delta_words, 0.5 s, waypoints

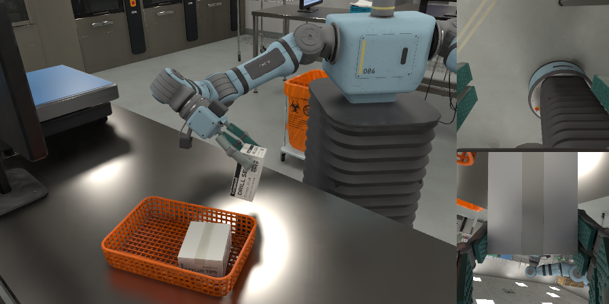R 32 400 726, 73 61 -31, 20 23 95, 77. L 651 528 614, 0 100 0, -100 0 -2, 120. Camera 529, -2 47 88, 100 3 0

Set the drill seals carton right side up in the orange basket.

R left 29 up 24 away 2 tipnear 19 ccw 14 tipleft 23 close 9 L right 0
